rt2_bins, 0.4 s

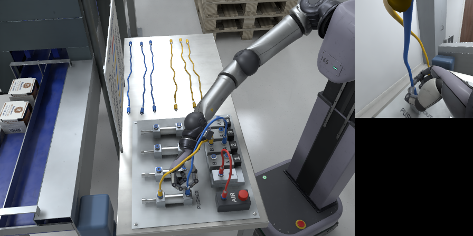R 666 110 74, 1 85 -52, 100 -1 0, 1, tips 14 29 90, 15 48 92, 6 37 55, -8 35 49. Base. Camera 897 544 893, -29 -62 -73, -91 42 -1

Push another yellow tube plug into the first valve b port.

0 128 126 128 145 126 119 209 128 123 128 127 133 128 128 127 131 128 127 131 128 128 128
